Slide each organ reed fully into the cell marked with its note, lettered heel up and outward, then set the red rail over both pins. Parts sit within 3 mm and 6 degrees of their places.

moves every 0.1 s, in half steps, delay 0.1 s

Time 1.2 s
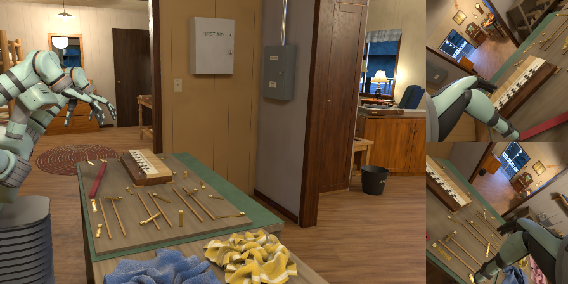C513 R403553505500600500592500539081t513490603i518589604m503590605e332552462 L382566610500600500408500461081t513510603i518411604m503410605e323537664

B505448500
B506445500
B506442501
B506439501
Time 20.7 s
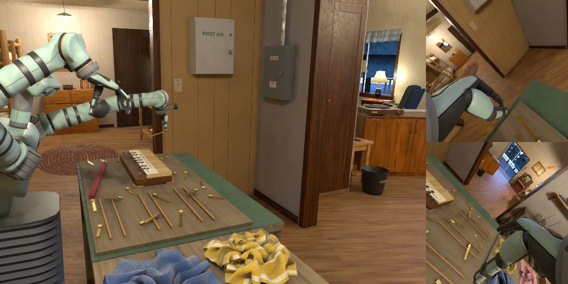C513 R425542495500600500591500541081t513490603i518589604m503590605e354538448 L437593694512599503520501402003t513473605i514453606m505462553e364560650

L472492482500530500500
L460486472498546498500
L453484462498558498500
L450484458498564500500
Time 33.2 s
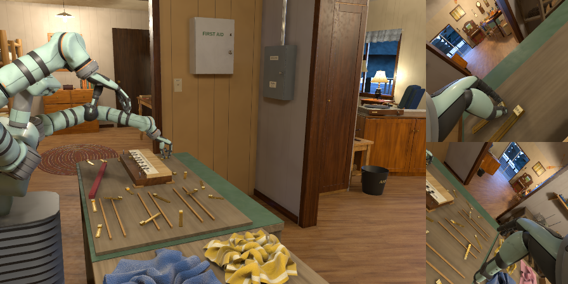C513 R425542495500600500591500541081t513490603i518589604m503590605e354538448 L440627680504599489407500464001t513471605i514451606m506463559e343568676

L489442492500506500500m500500497e492472499
L482420485500512498500
L473406478500518500500
L464402472498526500500
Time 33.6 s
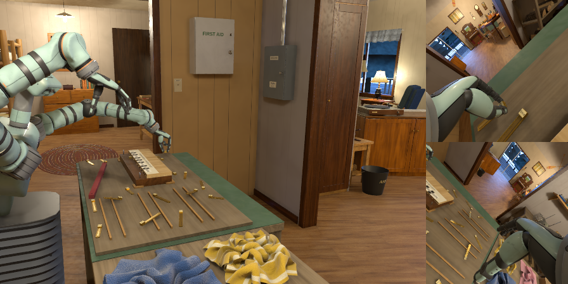C513 R425542495500600500591500541081t513490603i518589604m503590605e354538448 L437613678504599489405500470001t512471605i514451606m506463556e338561678

L451418460498536500500m500499498
L439440448498546502500
L427464438496556501500
L418482431496564501500e452506521
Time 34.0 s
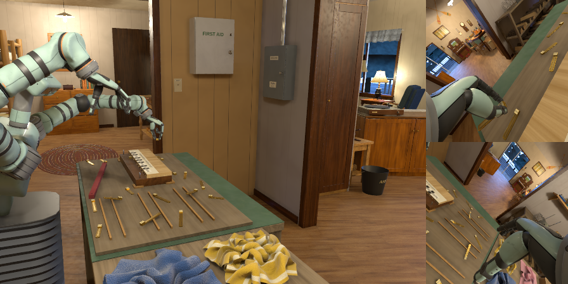C513 R425542495500600500591500541081t513490603i518589604m503590605e354538448 L428599670501599487400500494001t512471605i514451606m506463554e331558681

L412492426496568501500e459508518
L413496424496568501500e468508513
L413500424495568503500
L413504424495568503500t502491498i500510497
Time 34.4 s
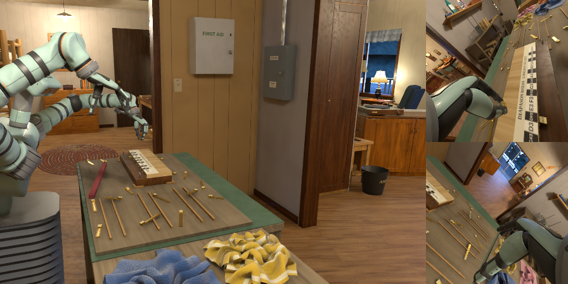C513 R425542495500600500591500541081t513490603i518589604m503590605e355538448 L410597654495599487409501542001t512471605i514451606m506462554e320559685

L416512424497564504500
L422526429497560504500
L432546441497554504500
L442562453497544504500
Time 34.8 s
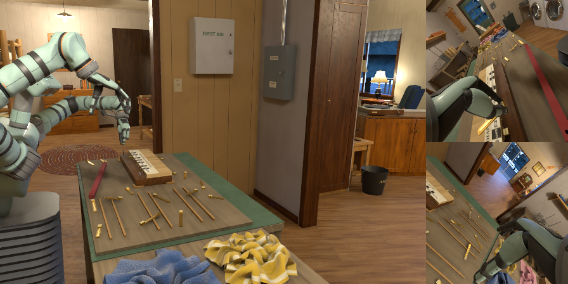C513 R425542495500600500591500541081t513490603i518589604m503590605e355538448 L392600638487599490438500579002t513471605i513451606m506462554e316561687

L457566465497528504500e508522503
L471562477498516502500
L484546487
L491528495500502500500
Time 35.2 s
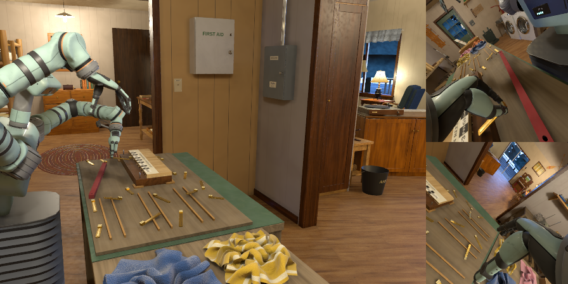C513 R425542495500600500591500541081t513490603i518589604m503590605e354538448 L382614630484598493458500591002t513471605i513451606m506462554e317566688

L496510499
hold
L498498500
hold
hold
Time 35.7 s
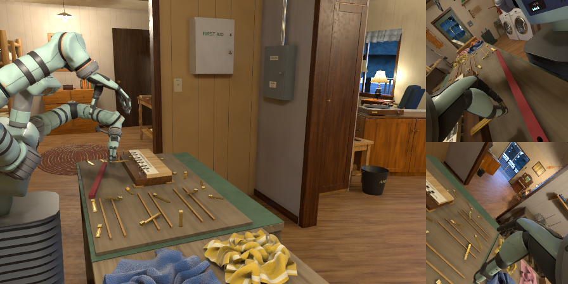C513 R425542495500600500591500541081t513490603i518589604m503590605e355538448 L382618630484598493459500591002t513471605i513451606m506462554e317568688

L503496505500502500500
L509496507
L515496508500502500500
L517498509
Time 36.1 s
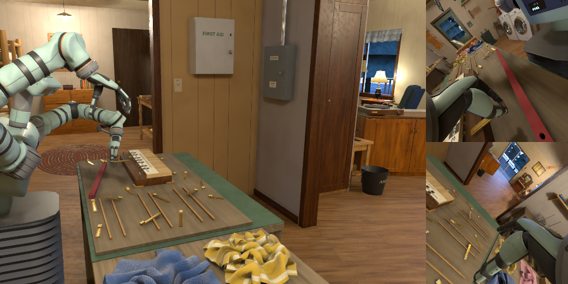C513 R425542495500600500591500541081t513490603i518589604m503590605e355538448 L383618631483598493460500592002t513471605i513451606m506462554e318568688

L517498509
L517496509
L509496505
hold
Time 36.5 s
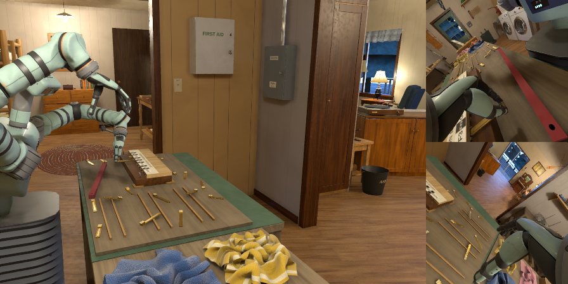C513 R425542495500600500591500541081t513490603i518589604m503590605e355538448 L387618633483598493461500592002t513471605i513451606m506462554e321569687

hold
L515498508
L532498515
L542498519
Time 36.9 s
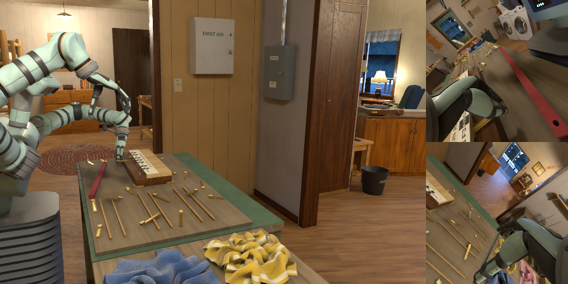C513 R425542495500600500591500541081t513490603i518589604m503590605e354538448 L390618634483598493461500592002t513471605i513451606m506462554e322570687

L546498519
L536498516
L523498512
L509498505
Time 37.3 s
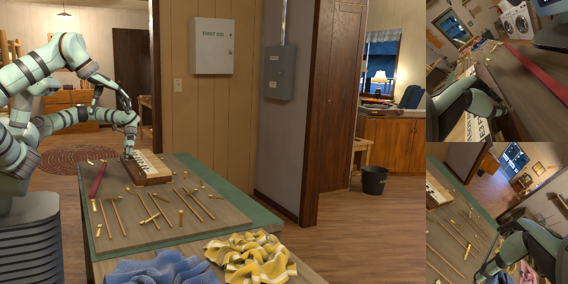C513 R425542495500600500591500541081t513490603i518589604m503590605e355538448 L399618638483598493461500592002t513471605i513451606m506462554e329572685

hold
hold
L500498502t500492498i501507498
Lt500497499i500503499
Lt500501500i500499500
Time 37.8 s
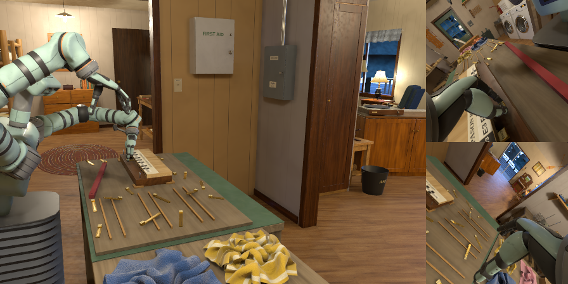C513 R425542495500600500591500541081t513490603i518589604m503590605e354538448 L400618638483598493461500592002t513471605i513451606m506462554e330572684

Lt500502500i500499500
L498498500t500502500i500498500
Lt501503500i500498500
L490496497t500506499i499494499m500500501
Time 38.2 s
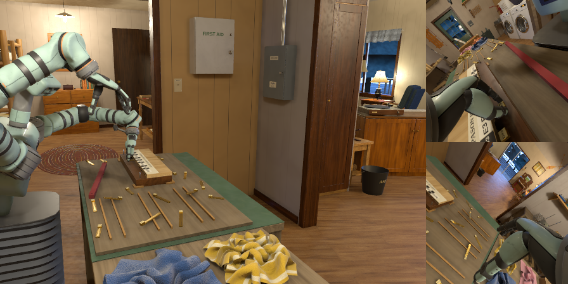C513 R425542495500600500591500541081t513490603i518589604m503590605e354538448 L400618638484598493461500592004t513473605i513449606m506462554e331572684

L481496489t500510499i499491499m500502503
L483496481t500506499i500493499m500501503e496494501
L489496478t500502500i500497500m500502504e505490497
L503496480m500500506e513498494
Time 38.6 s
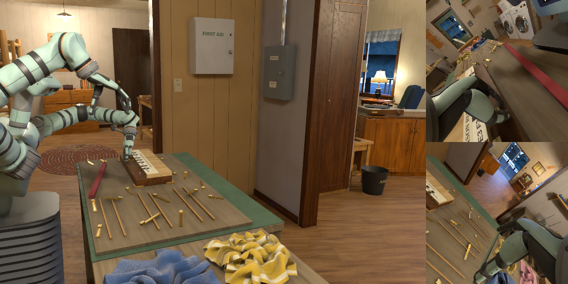C513 R425542495500600500591500541081t513490603i518589604m503590605e354538448 L397618635484598493461500592015t513481604i513442605m506464556e329571685

L513498484
L519498495
L523496508
L517496509
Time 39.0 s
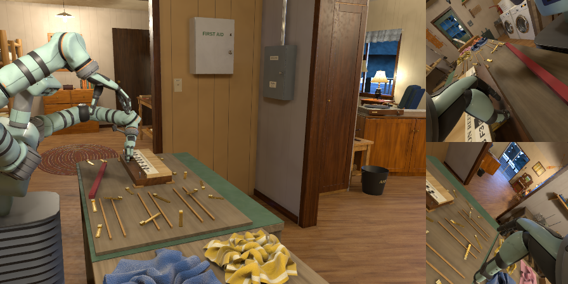C513 R425542495500600500591500541081t513490603i518589604m503590605e355538448 L401618633483598493461500592014t513480605i513442606m506464562e332571683

L509498505
hold
L498496502
L496488499
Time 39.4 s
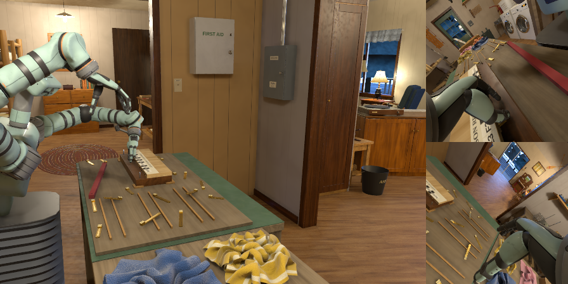C513 R425542495500600500591500541081t513490603i518589604m503590605e354538448 L403618634483598493461500592014t513480605i513442606m506464562e334572682

L496480499
L496468499
L498460500
L500458500
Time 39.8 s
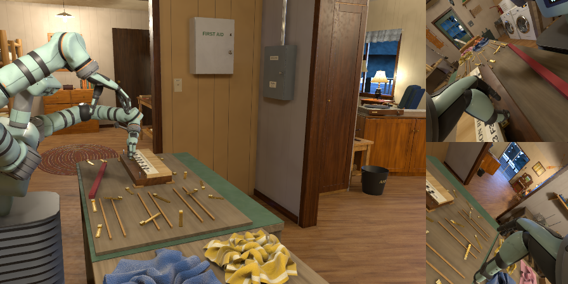C513 R425542495500600500591500541081t513490603i518589604m503590605e354538448 L403613634484598493461500592014t513480605i513442606m506464562e334570682

L500462500
L498476500
L498490500
hold
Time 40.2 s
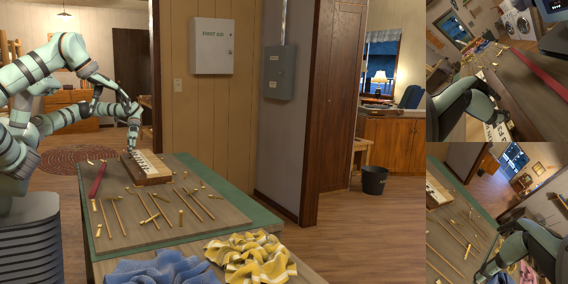C513 R425542495500600500591500541081t513490603i518589604m503590605e354538448 L403607634484598493461500592014t513480605i513442606m506464562e334567681

hold
hold
B500494500
B500483500
B500472500
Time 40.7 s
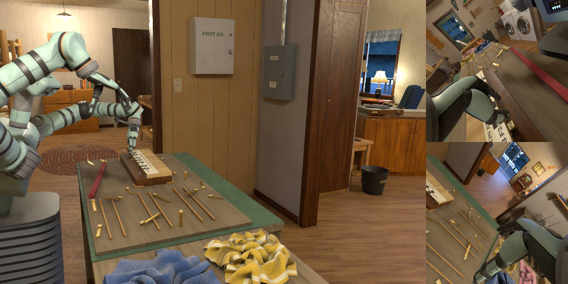C513 R425541495500600500591500541081t513490603i518589604m503590605e355538447 L404608634484598493461501592014t513480605i513442606m506464562e335567681

B500462500
B499452500
B499444500
B500440500
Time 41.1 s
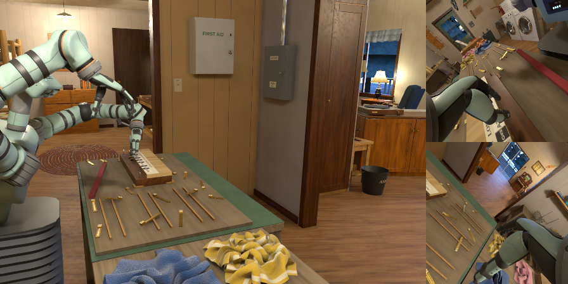C513 R434542474500600500591500541081t513490603i518589604m503590605e364538427 L413608613484598493461500592014t513480605i513442606m506464562e344567660

B500437500
B499435500
B499436500
B500440500
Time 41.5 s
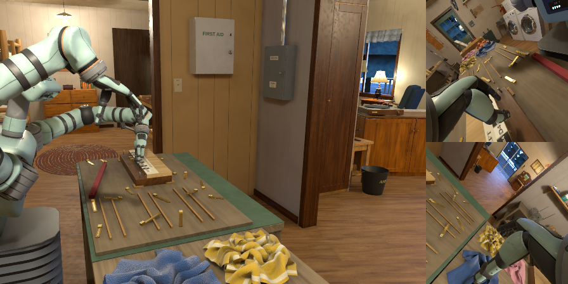C513 R444542451500600500591500541081t513490603i518589604m503590605e372538408 L423608591483598493461500592014t513480605i513442606m506464562e352567641

B500447500
B500454500
B500464500
B500474500
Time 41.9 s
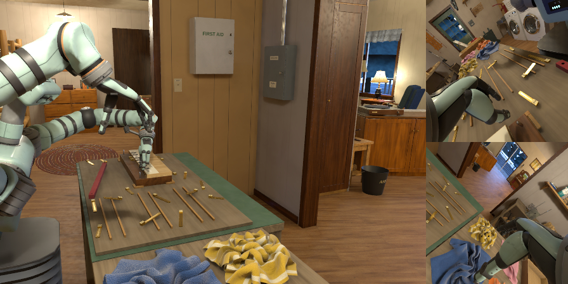C513 R454542430500600500591500541081t513490603i518589604m503590605e382538386 L432607569483598493461500592014t513480605i513442606m506464562e361567619

B500486500
hold
hold
hold
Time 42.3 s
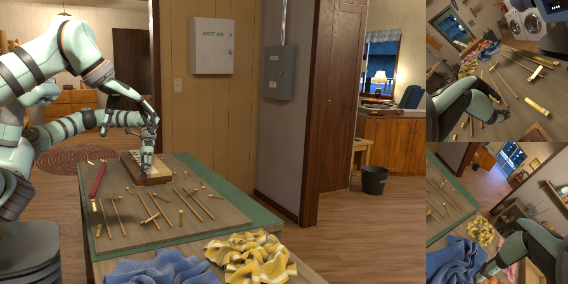C513 R456542426500600500591500541081t513490603i518589604m503590605e385538379 L434607565483598493461500592014t513480605i513442606m506464562e364567612

hold
hold
hold
hold
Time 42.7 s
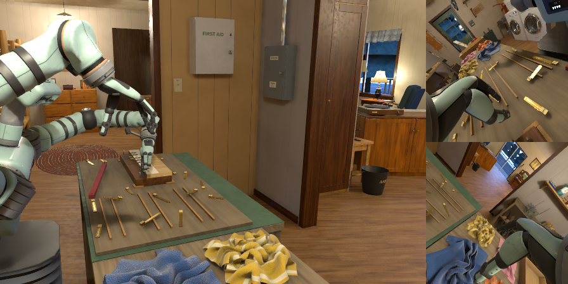C513 R456542426500600500591500541081t513490603i518589604m503590605e385538379 L434607565483598493461500592014t513480605i513442606m506464562e365567612

hold
L523504506500484498500
L555510508503466496500
L583514513505450495500
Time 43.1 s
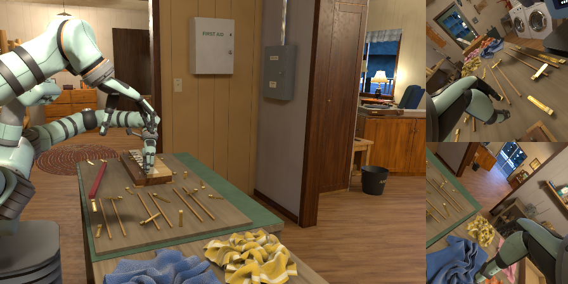C513 R455542426500600500591500541081t513490603i518589604m503590605e385538379 L438608566485598492453500588014t513480605i513442606m506464562e365567612

L601516515505440493500
L609518517507434491500e545496468
L611520517509432491500e555490458
L613520515509432491500e561490447
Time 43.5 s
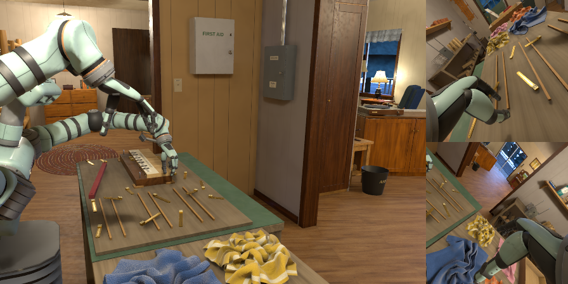C513 R456542426500600500591500541081t513490603i518589604m503590605e385538379 L460613569492599491419499559014t513480605i513442606m506464562e374568607

L613518515509432491500e569490432
L613518515511432494500
L609518517511434496500
L593514514511444496500
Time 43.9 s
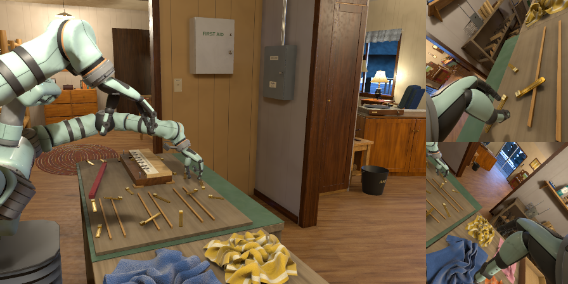C513 R456542426500600500591500541081t513490603i518589604m503590605e385538379 L485618573498600496401498513014t513480605i513442606m506464562e388566592

L569508509509458495500
L536504505505476497500
hold
hold
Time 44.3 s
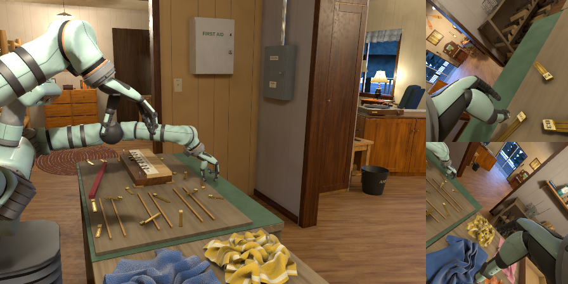C513 R456542426500600500591500541081t513490603i518589604m503590605e385538379 L498620574499600499401499488014t513480605i513442606m506464562e401573572

hold
hold
hold
hold
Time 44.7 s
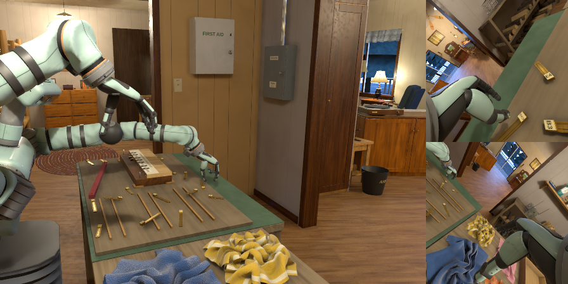C513 R456542426500600500591500541081t513490603i518589604m503590605e385538379 L498620575500600500401500487014t513480605i513442606m506464562e401573571

L492496499
hold
hold
hold
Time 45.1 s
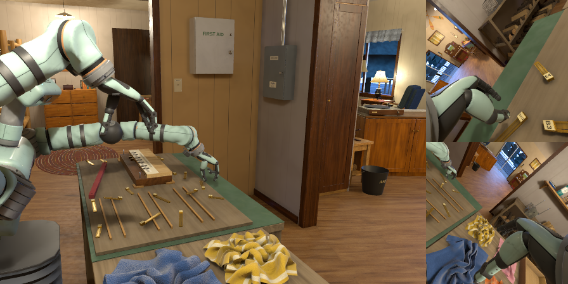C513 R456542426500600500591500541081t513490603i518589604m503590605e385538379 L498620575500600500401500487014t513480605i513442606m506464562e401573572

hold
L479502489500498500500t499496499i500504499
L467508481t500492498i501508498m500500498
L463514480500498498500t500497499i500503499m500499500
L469520481t501495499i501505499m500500499
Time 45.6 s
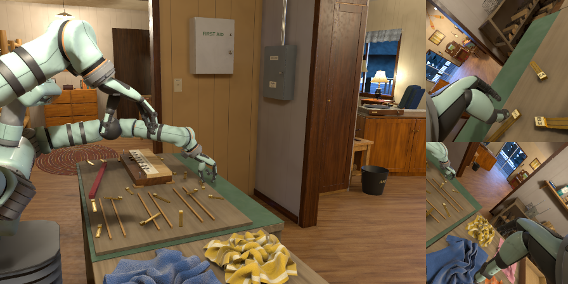C513 R456542426500600500591500541081t513490603i518589604m503590605e385538379 L495622572500600500401500486009t513477604i513445605m506464562e398569577

L479520489t500503501i500497501m499500502
L490516497500500502500
L496508501
Li499498500
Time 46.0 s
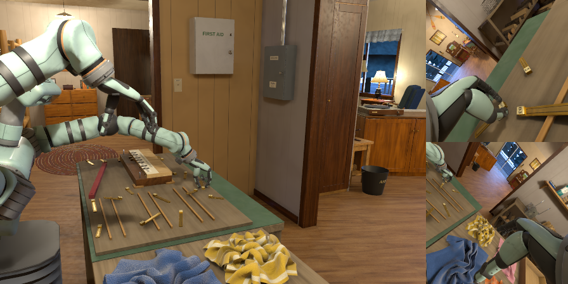C513 R456542426500600500591500541081t513490603i518589604m503590605e385538379 L491627570500600500401500486009t513476604i513445605m505464563e396567581

hold
hold
hold
hold
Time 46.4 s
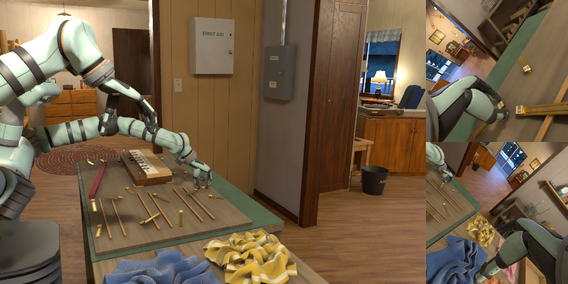C513 R456542426500600500591500541081t513490603i518589604m503590605e385538379 L491627570500600500401500486010t513477605i513444605m505464563e396567581

L498498502
L498496502
hold
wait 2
L496500499t500495500i500504500e503500492
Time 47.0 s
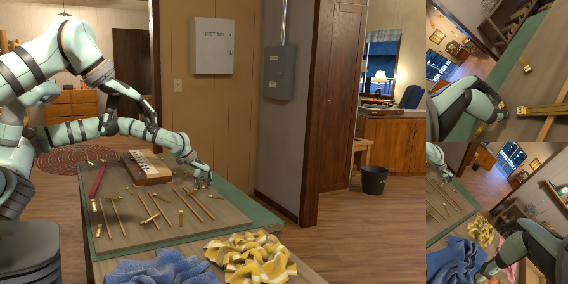C513 R456542426500600500591500541081t513490603i518589604m503590605e385538379 L491627570500600500401500486010t513477605i513444605m505464563e396567580

L496502499
Lt500495500i500504500
Lt500494500i501505500
Lt500494500
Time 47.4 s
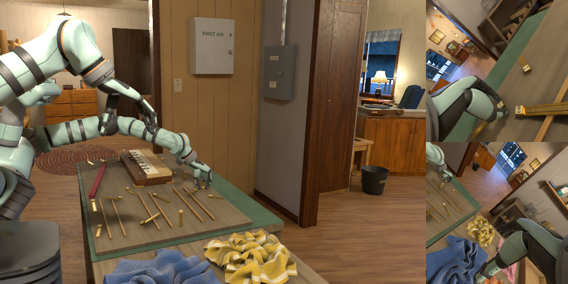C513 R455542426500600500591500541081t513490603i518589604m503590605e385538379 L491627570500600500401500486006t513474605i513448605m505464563e396567580

Lt500494499i501505500
L498500502t500494499
Lt500493498i500504499m500500499
Lt501489497i501507497m501500497
L498498502t501488496i501508496
L498486502t501487496i502509497m500500497
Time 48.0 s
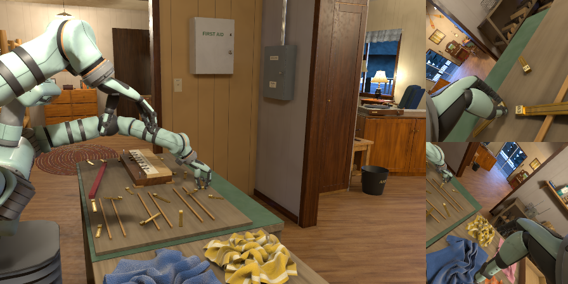C513 R455542426500600500591500541081t513490603i518589604m503590605e385538379 L491627570500600500401500486002t513472605i513451605m505464562e396567580

L494472501i501509497m500500497
L483452505500504498500t500489497
L472436514500508500500t501490497m500500497
L454432525500514500500
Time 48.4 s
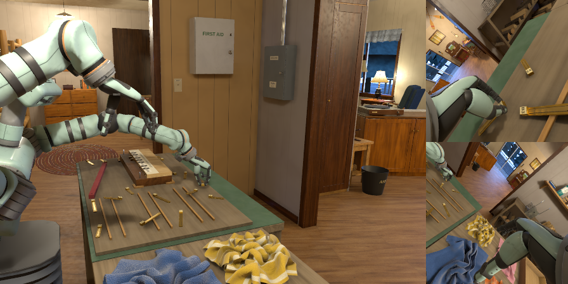C513 R456542426500600500591500541081t513490603i518589604m503590605e385538379 L489620571500600500401500488001t513470605i513450605m505463558e393561584

L438436535498518500500
L423452543500522500500m500500497
L414470547500526502500e427482570
L409488551500528502500
